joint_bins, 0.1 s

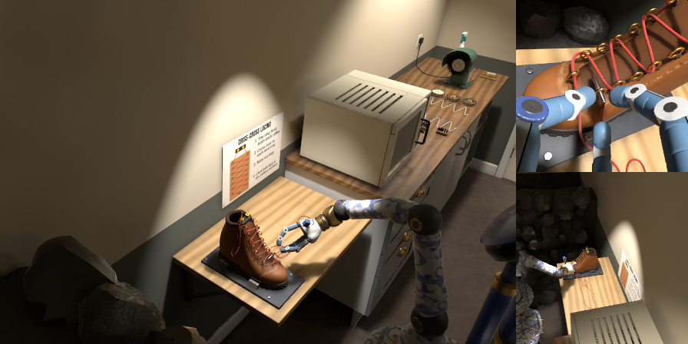R joints 34 15 12 109 71 57 -18, 585 -5 939, 60 64 -48, 70 -71 -7, 25, tips 0 -15 147, 14 8 147, -27 15 147. Torso joints 329. Base. Camera 121 1125 2038, 38 -75 -54, -87 -48 5

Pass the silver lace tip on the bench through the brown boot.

124 126 127 126 118 123 137 44 128 128 128 128 128 128 128 128 128 128 128 128 128
